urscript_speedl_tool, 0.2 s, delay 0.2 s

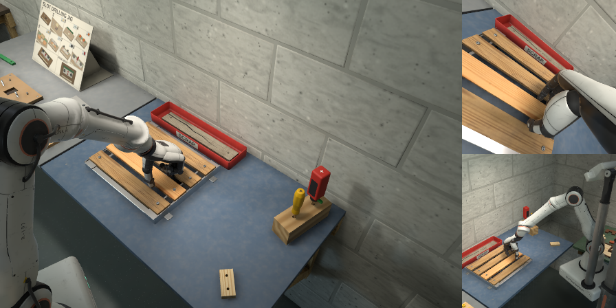R -220 956 835, -10 99 -12, 64 16 75, 36, tips 22 27 177, 21 106 178, 9 62 105, -14 57 94, -30 55 85. Base. Camera 1875, 2 71 71, 100 -2 0

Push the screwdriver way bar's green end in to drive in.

speedl(in_tool([0.000, 0.000, 0.000, 0.00, 0.00, 0.00]), a=5)
rq_move(187)
set_thumb([0.000, 0.000, 0.000])
set_index([0.000, 0.000, 0.000])
set_middle([0.000, 0.000, 0.000])
set_ring([0.000, 0.000, 0.000])
set_little([0.000, 0.000, 0.000])
set_base([0.000, 0.000, 0.00])
